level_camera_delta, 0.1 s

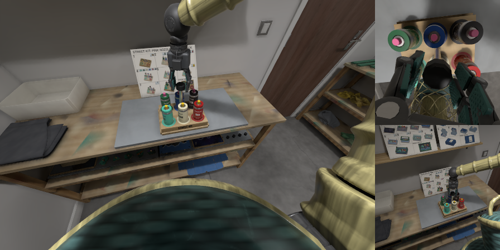R -32 323 515, 0 100 1, 98 0 -18, 54. Camera 1379, 0 76 65, 100 0 0

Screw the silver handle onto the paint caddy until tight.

R500500501500445499500
